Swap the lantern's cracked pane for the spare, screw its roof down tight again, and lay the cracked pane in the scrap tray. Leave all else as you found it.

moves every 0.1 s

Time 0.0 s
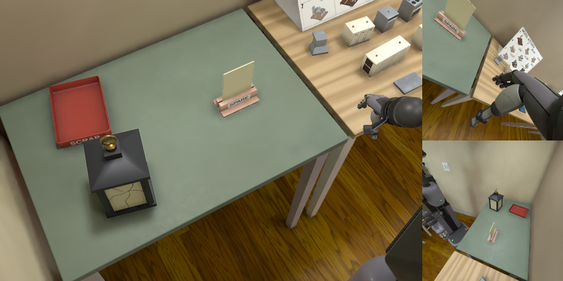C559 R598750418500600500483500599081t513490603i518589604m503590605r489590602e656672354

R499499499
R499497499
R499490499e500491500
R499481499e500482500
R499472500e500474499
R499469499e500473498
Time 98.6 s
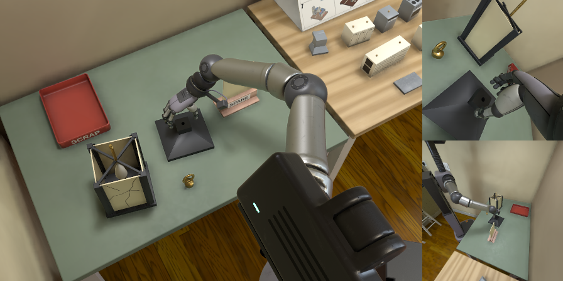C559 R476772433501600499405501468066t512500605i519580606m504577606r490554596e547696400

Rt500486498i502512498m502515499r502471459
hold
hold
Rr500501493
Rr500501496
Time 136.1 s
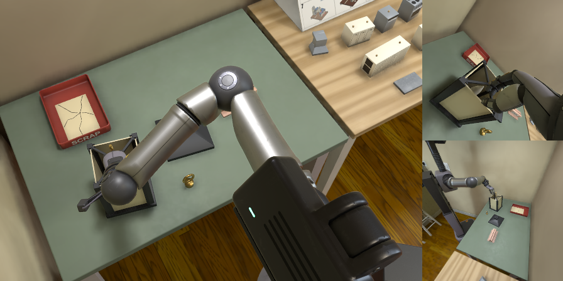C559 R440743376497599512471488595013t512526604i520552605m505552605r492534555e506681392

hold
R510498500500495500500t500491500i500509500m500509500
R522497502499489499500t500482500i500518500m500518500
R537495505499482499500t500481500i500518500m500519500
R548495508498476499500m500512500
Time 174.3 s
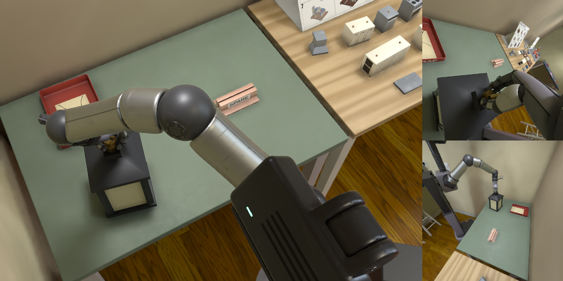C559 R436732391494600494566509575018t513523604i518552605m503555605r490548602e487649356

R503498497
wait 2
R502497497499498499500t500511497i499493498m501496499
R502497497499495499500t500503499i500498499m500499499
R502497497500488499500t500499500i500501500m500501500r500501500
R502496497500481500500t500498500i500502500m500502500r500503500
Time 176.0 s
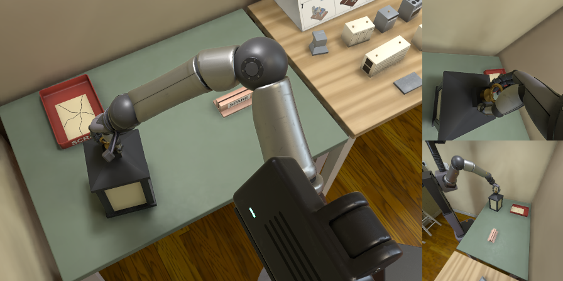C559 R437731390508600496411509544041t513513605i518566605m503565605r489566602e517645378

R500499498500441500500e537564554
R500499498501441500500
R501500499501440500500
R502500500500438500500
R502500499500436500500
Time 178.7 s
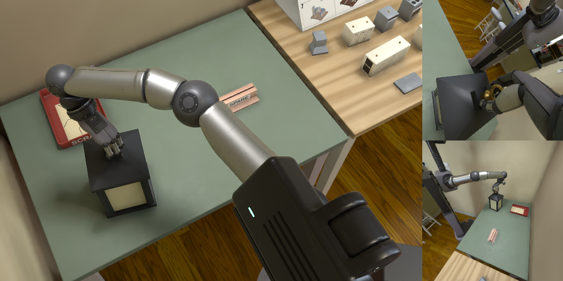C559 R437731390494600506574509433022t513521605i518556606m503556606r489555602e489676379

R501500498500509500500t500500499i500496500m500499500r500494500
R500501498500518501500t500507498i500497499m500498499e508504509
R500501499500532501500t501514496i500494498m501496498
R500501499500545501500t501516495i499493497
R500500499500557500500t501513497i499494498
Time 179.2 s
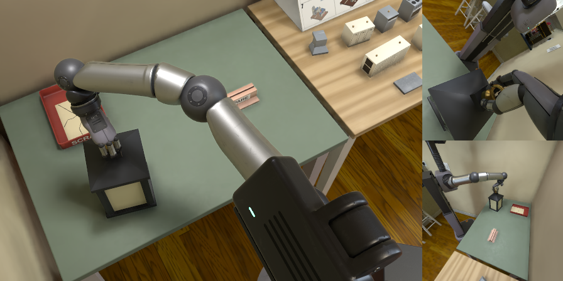C559 R437732390495600508554509416019t512523604i518554606m503555606r490549602e494676384

R500500498500565500500t502513497i499492498m500494498
R499500498500570500500t502515496
R499500499500571501500i499490497
R499500499500572501500e555498519
R499500500500571501500m500493497
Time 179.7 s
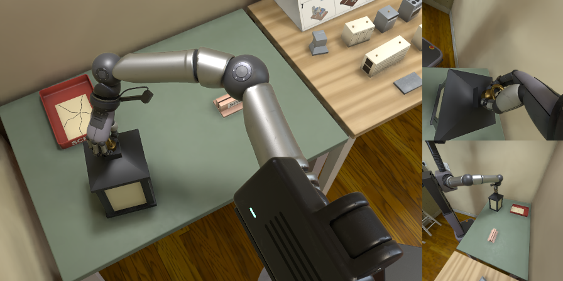C559 R437732390504599509458510410019t513524604i518555606m503556606r490549602e516673394

R499500500499568501500
R499500500500565501500
R498500500500562501500
R499500500500559501500e495443473
R499500501500558501500
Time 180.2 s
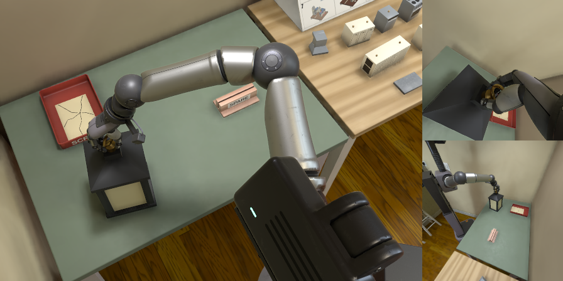C559 R437732389509600501400509496019t513524604i517554605m503555605r490549602e526663392

R500500502500558501500i500491497m501494498e463430441
R500500502500558500500
R501500502500561500500t500511497i500493498m501495499e451460433
R501500502500566501500t500510497
R501500502501570501500t500512496i499492497e453492448
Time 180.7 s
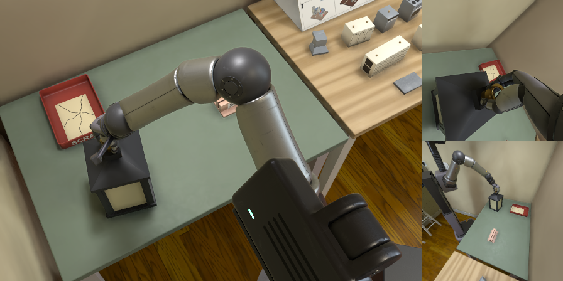C559 R436732390506600493436509576019t514523604i518554605m504555605r490549602e507639365

R501500502501572501500t500515496i499491498m500494498
R502500501500573501500t501517495i499491498
R503500501500572501500i499492498e463521483
R503500500499572500500
R503500499499572500500
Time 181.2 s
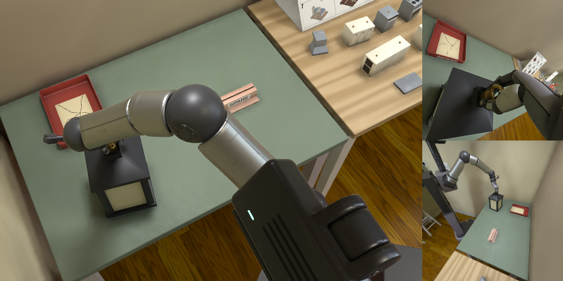C559 R436732391497600493527508596019t513522604i518553605m503554605r490549602e490645352

R503499499499568500500e472532504
R502499498499562500500
R502498498499550501500
R502498498499538501500
R502497498499523500500
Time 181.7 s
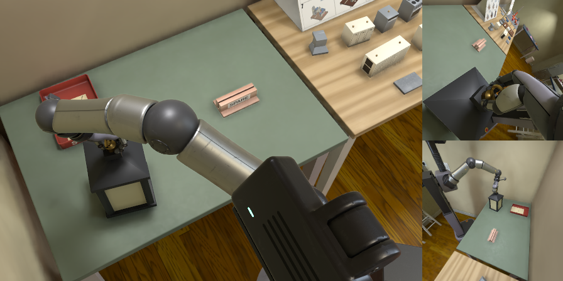C559 R436732391491600499595509531019t512523604i518553605m503555605r490549602e481656354

hold
R501498498499504500500
hold
hold
hold
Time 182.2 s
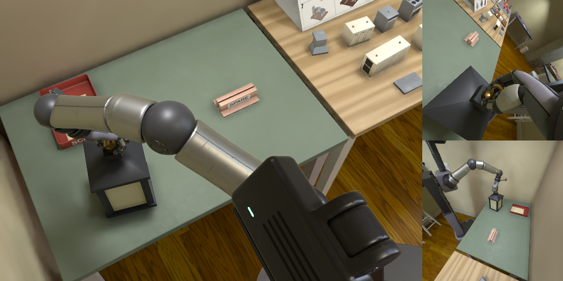C559 R437732391492600499597508521019t512523604i518553605m503555605r490549602e480658355

hold
hold
R501497498t503516495
hold
hold
R501497498500499501500t502511497i499494498m500496498
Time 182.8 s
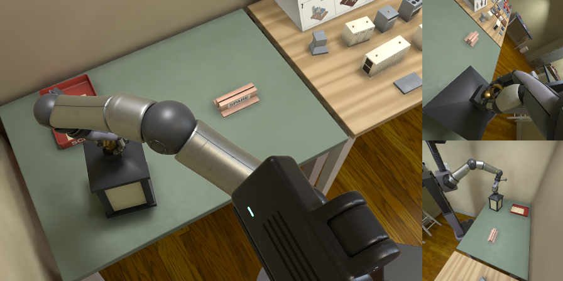C559 R436732391492600499597508521019t513523604i518554605m503555605r490549602e480658355

R501497498500498501500t500502500i500498500m500499500
R501496498500496500500t500499500i500501500m500501500r500501500
R501496498500494500500t499498500i500502500m500502500r500503500
R501496498500488500500t499497500i500503500m500504500r500504500
R501496499500481500500t500495500i500506500m500505500r500507500
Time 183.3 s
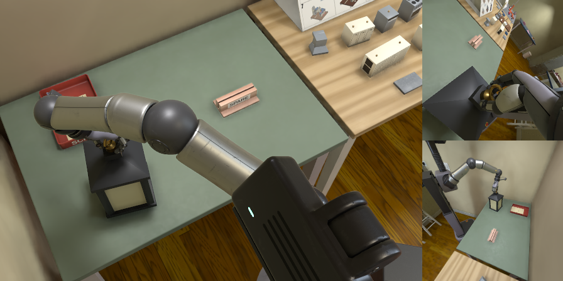C559 R436731390491600498595509531026t513520605i518557606m503559606r489552602e481657354

R501497499500468500500t500491500i500509500m500508500r500514500e511483496
R500498499501456500500t500494500
R500499499501443500500r500508500
R500498499501435500500e527469498
R500498498500431499500
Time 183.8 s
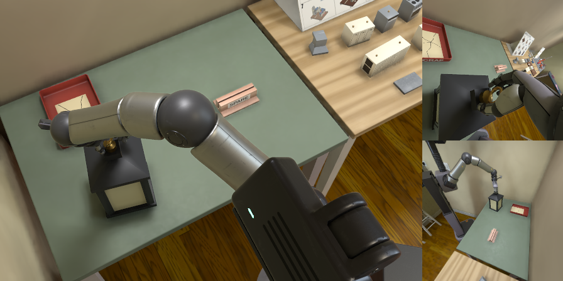C559 R436730391496600493546508589040t513513605i518566606m503566606r489565603e488646351

R500499498500429499500
R499499498500429500500e538480518
R499499497500429500500
R500499496500429500500e545496541
R500499496500430500500e548509554
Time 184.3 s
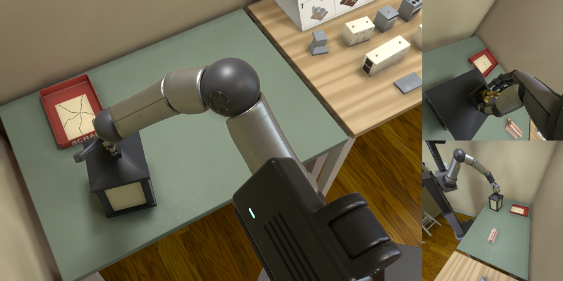C559 R436730390504600493452509587040t513513605i518566606m503566606r489566603e505638360

R500500497500433500500e551525565
R500499498501437500500
R500499499501439500500
R500499498501440500500e537573559
R501500498500440500500
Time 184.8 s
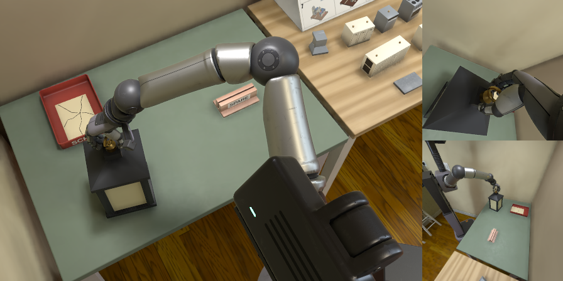C559 R436730389509600500401509509040t513513605i518566606m503566606r489566603e525657388

R502500500500438500500
R502500500500436500500
R502499499500432500500
R501499499500430500500
R501499498500428501500
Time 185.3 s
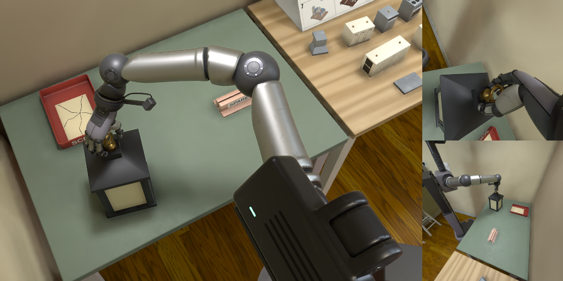C559 R437730390506599509446510417040t513513605i518566606m503566606r489566603e519673394

R500499498499428501500
R501499498500428500500
R501499499500429500500
R501499499500434499500
R501499499500441499500
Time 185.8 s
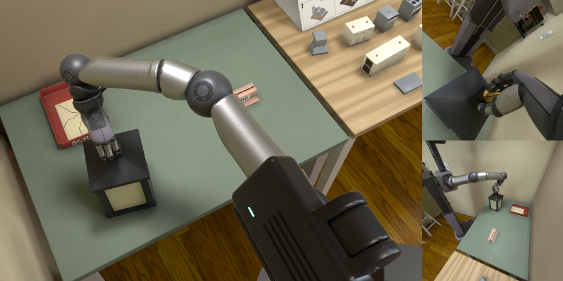C559 R437730390496600509538510408040t513513605i518566606m503566606r489566603e496675384

R501499499500454499500
R501498499500467500500
R502499500500481500500
hold
R501499499
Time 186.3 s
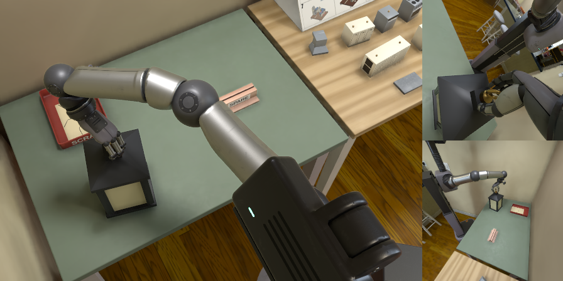C559 R437730390493600506577509436040t513513605i518566606m503566606r489566603e489675379

hold
hold
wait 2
R501500500
hold
hold
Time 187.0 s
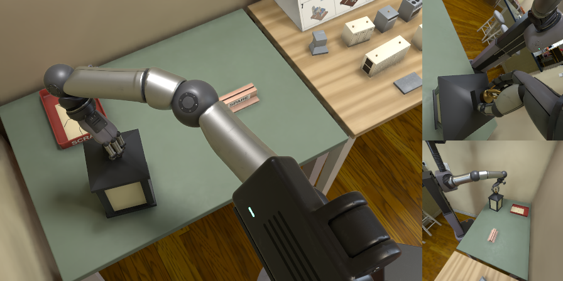C559 R437731390493600506577509436040t513513605i518566606m503566606r489566603e489675379

hold
R500500499t500506500i500495500m500495500r500495500
R500501499t500507500i500494500m500494500
R500502498t500506500i500493500m500494500r500494500
Rt500505500i500493500m500494500r500494500
R501500499500501500500t500505500i500493500m500494500r500494500
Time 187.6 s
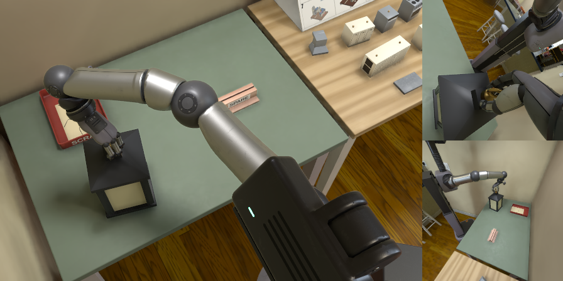C559 R437731390493600506577509436026t513520605i518558606m503559606r489559603e489676379

Rt500505500m500494500r500494500
R501500499t500500499m500498499r500493500
R501500499501503500500t500506498i499494498m500497498
R500501499501509500500t501513496i499491497m500496498
R500501499500518500500t502518495i499489496m501495498e507504507
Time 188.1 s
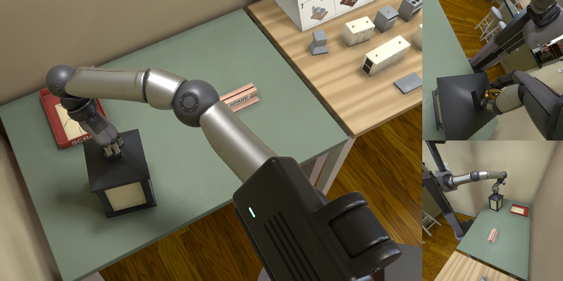C559 R437732390494600507572509431020t512523604i518554606m503556605r489550603e490676380

R500500499500532500500m501494498
R500500498500545501500t502516495
R500500498500557501500
R499500499500564501500
R499500499500569500500
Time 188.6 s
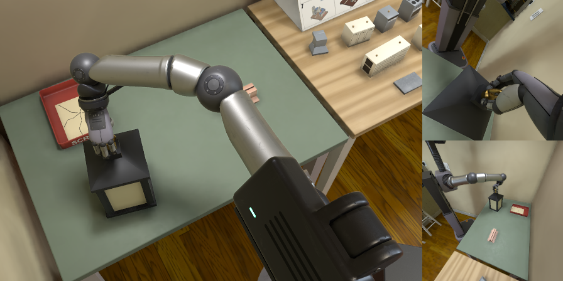C559 R437732390499599510504510401019t513524604i518555605m503556605r489550603e501675387

R499500499500571500500e554495523
R499500499500572501500
R498501500500571501500
R498501500500569501500e542494508
R498500500500567501500
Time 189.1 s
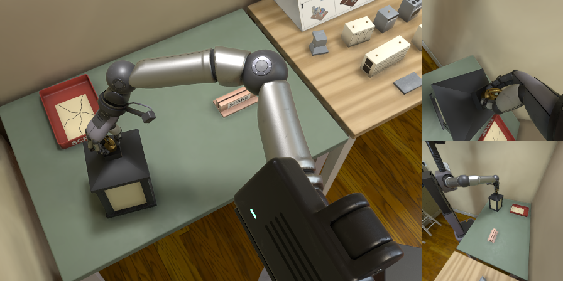C559 R437732390508599506420510441019t513524604i518555605m504556605r489550603e522672395

R498500500500564502500e516467490
R498500500500561502500e496441472
R499500501500560501500
R500500502500560500500
R500500502500561500500
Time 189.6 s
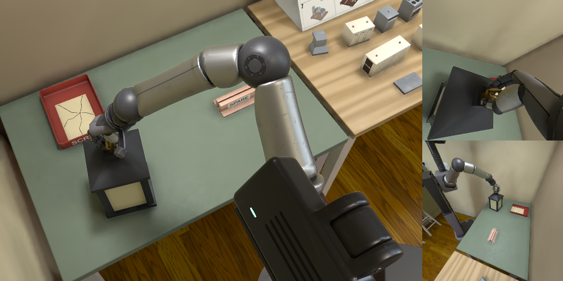C559 R436732390509600498405509530019t513524604i518554605m504556605r489550603e519648381

R500500502500564501500
R501500502500567501500e448480428
R501499502501565501500
R501498502501559501500
R501498501500546500500
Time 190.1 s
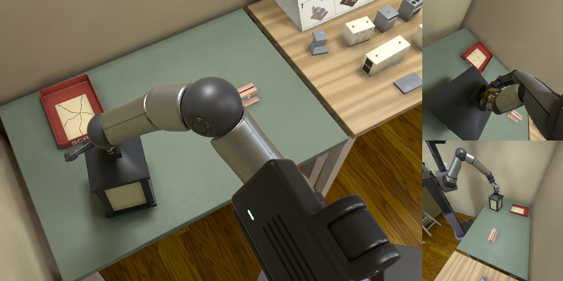C559 R436732390502600492477508597019t514523604i518554605m504555605r489550603e498638352

R501497500500533500500
R501498500499519500500e492504498
hold
hold
hold
R501498500500498500500t500512497i500494498m500497499
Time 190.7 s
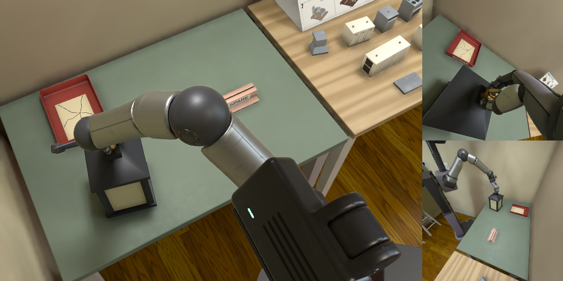C559 R436732390500600492500508600019t513523604i518553605m504555605r489550603e493640349

R501497500500495500500t500504499i500498499m500499499
R501497499500489500500t500499500i500501500m500501500r500501500
R501496499499482500500t500498500i500503500m500502500r500503500
R501496498499469500500t500498499i500504500m500504500r500504500
R501496498499457500500t500497499i500505500m500505500r500505500e528492525
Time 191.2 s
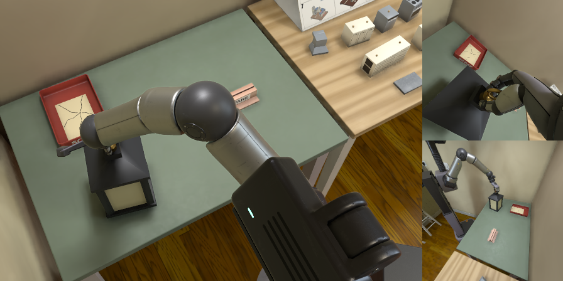C559 R436731390502600492479508597025t514519604i518556605m504557605r489552603e496638350

R501497498500446500500t499493499i500509500m500508500r500514500e536496539
R501499498500439500500t499493500
R500499497500437500500t499496500m500505500
R500500497500438500500t499499501i499502500
R500499498500439500500
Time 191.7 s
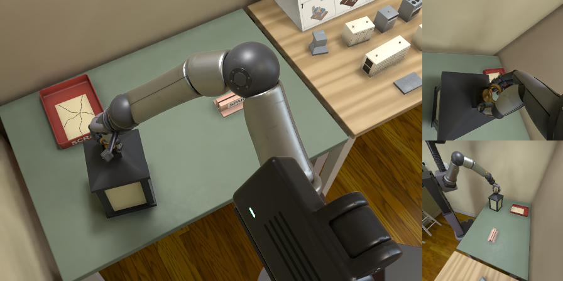C559 R436731390508600496411509545041t513512604i518565605m503566605r489566603e516643374

R500499498500439500500e543578569
R501499498500438500500t500501500
R502500499500437500500
R502500500500435500500
R502499499500434501500
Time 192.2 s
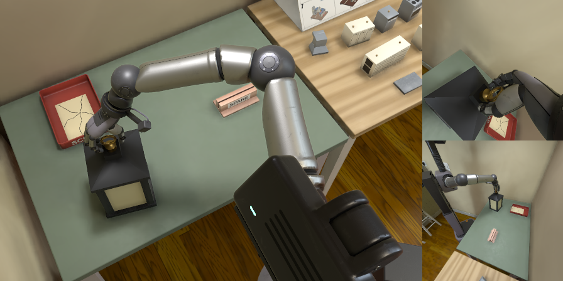C559 R437731390509599505411510455040t512513604i517565605m503566605r489566603e524670395

R501499498499433501500
R501499498499432501500
R501499498500432500500
R500499498500432500500
R500499499500435500500
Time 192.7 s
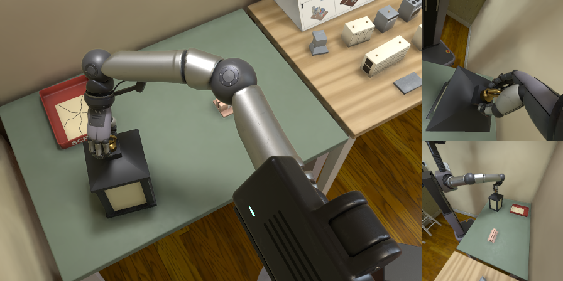C559 R437731391502600509482510402040t512513604i517565605m503566605r489566603e505674389

R501499499499441500500
R501499499500451500500
R502499499500463500500
R502499499500476500500
R501499499500488500500
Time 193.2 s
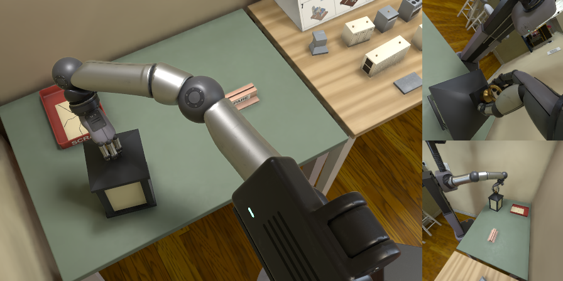C559 R437731390495600507558509419040t512513604i517565605m503566605r489566603e492676381

hold
R501499499501499500500
hold
hold
hold
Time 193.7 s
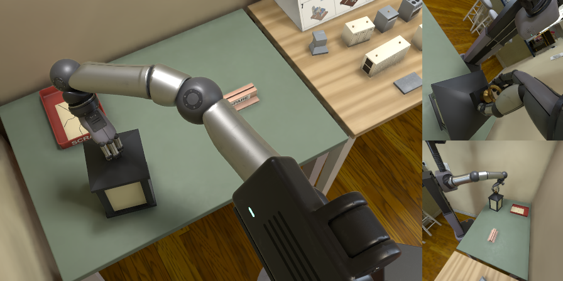C559 R437731390494600507562509422040t512513604i517565605m503566605r489566603e491676381

R500500499t500505500i500496500m500496500r500494500
R500501499
R501502499t500505500i500496500m500496500r500494500
R501501499t500504500i500496500m500496500r500494499
R501500499500501500500t500504500i500496500m500496500r500494500
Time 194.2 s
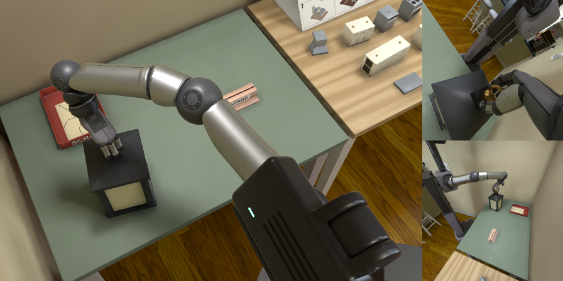C559 R437731391494600507562509422028t513519604i517559605m504560605r489558602e491676381

Rt500504500i500496500m500496500r500494500
R501500499500501500500t500504500i500496500m500496500r500495500
R500501499500501500500t500504500i500501500m500496500r500494500
R500502499500502500500t500500499i501500500m499500500r500497500
R500502499500503500500t501510497i500494499m500498499r500501500
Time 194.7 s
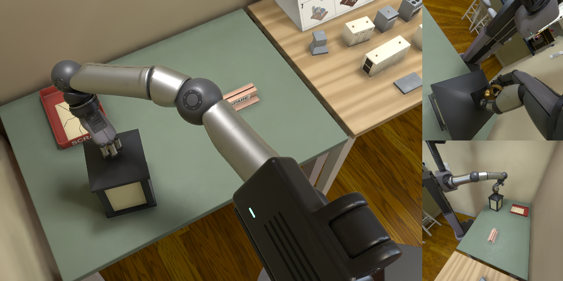C559 R437732390495600507560509421023t513522605i518558605m503558605r489550602e491676381

R501501499500509500500t501518494i500489497m500495498
R501500499500518500500t501516496i499491498
R500500498500531500500t502517494i499490497m501495498e519500514
R500500498501544500500t503520493i499489497m501494498
R500500498501556500500t504522492i499487496
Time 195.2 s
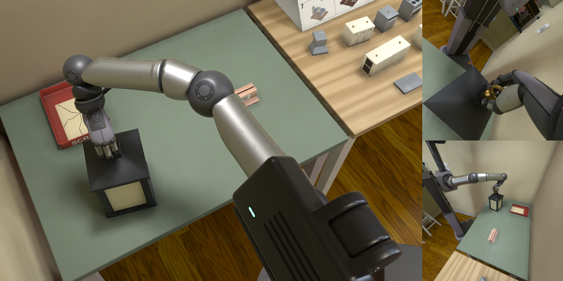C559 R437732390498600509531509405019t511525604i518556605m504557605r489552602e497676385

R500500498500563501500t505525490i499486495m500493497
R499500498500567501500
R499500499500569501500t505524490
R499500499500570500500e550496514
R498500499500569501500
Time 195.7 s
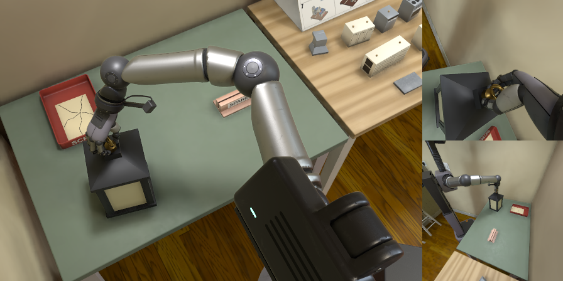C559 R437732390507599507429510431019t512526603i518557604m503557604r489552602e518673394

R498500499499566501500
R498500499500563501500t505522492i499486496m501493498
R498500499500561501500t505523491e502453480
R498500500500559501500t504517495i499489498m500495499
R498500500500559501500t503516495i499490498
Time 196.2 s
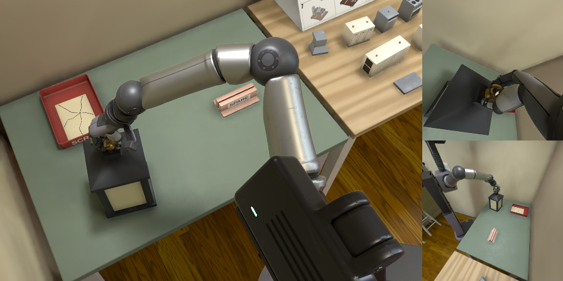C559 R437732390509600499402509517019t512525604i518556605m503556605r489552602e525658389

R499500501500560500500t504519493i499488497
R499500501500559500500t503517494i499490497e452455434
R499500502500553500500
R500500502500545501500
R500500502500539500500
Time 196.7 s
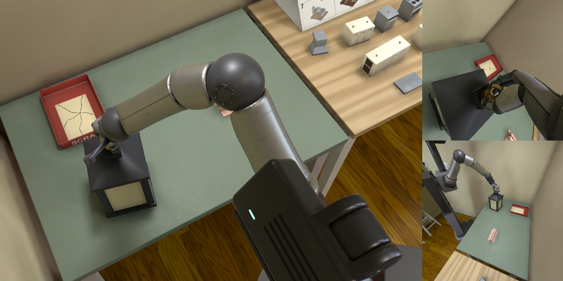C559 R436732390505600493443509582019t513524604i518556605m503555604r489552602e507639364

R500500501500537500500t503520493i499489497
R500500501500537500500t504523491i499488496e478504482
R500500501500537500500t504526489i499486495m501496498
R500500501500537500500
R500499501500536500500t505526490i499487496
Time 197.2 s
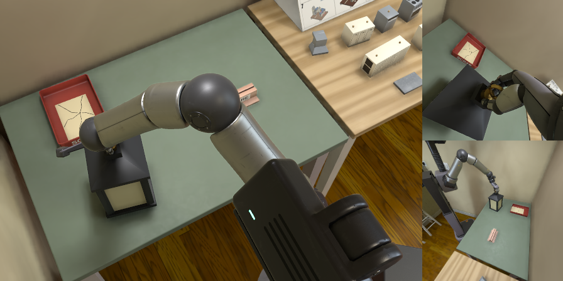C559 R436732390500600492495508600018t511524604i518555605m504555604r489552602e497640355

R500499501499536500500
R501499501499536500500e483513497
R501499501499532500500
R501499501499527500500t509526490
R502499500499517500500
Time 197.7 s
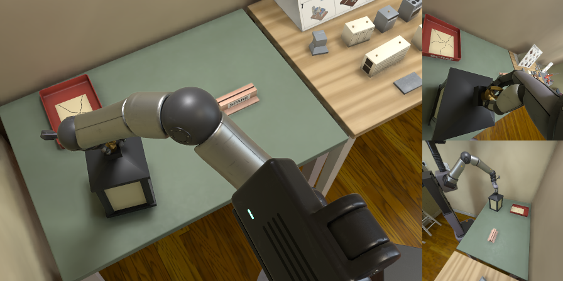C559 R436732390497600493541508591019t508524604i518555605m504556604r489552602e490645352

Rt512526489m500494498
hold
hold
R501497501t510520493i499490497m500496499
R501496501t503507498i500497499m500499499
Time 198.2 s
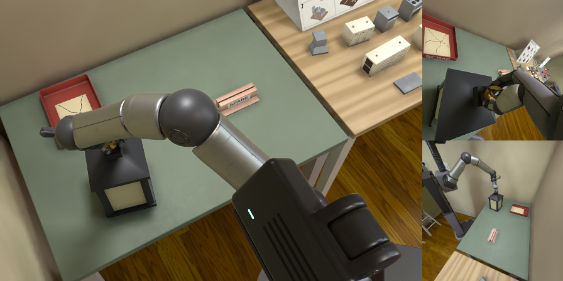C559 R436732390496600493544508589019t508524604i518555605m504556604r489552602e489646352

R501495501t500499500i500501500m500501500r500501500
Rt500498500i500502500m500502500r500503500
R501495500t500498500i500504500m500504500r500504500
R501494499t500498499i500505500m500505500r500505500
R500486498t503488500i500512501m500512501r500514500
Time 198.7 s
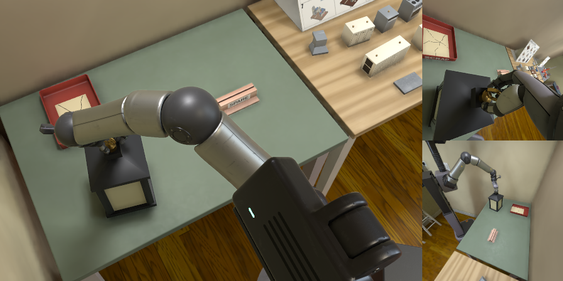C559 R436730391496600492545509589029t508519604i518560605m503561604r489558602e489645352

R500475498500500500500t504479500i500519501m500520501r500521500
R500463498t504475500i500525500m500524501r500521501e513488499
R502455498t502480499i500519499m500520500r500522499e516486499
R507455495i500510498r500514499e519483497
R513458491t501496499e522481494
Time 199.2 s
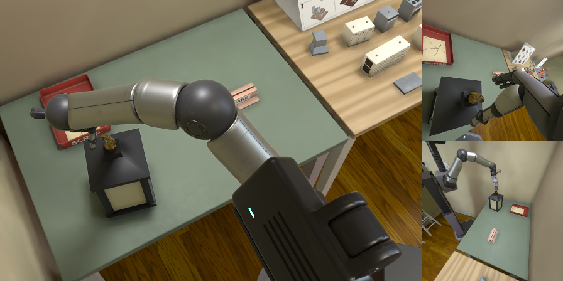C559 R437716390496600492545509589081t512490603i518588605m503588606r489588603e495640351

R525466483e530477490
R535473477e536475487
R536481476
R530487481
R517493489
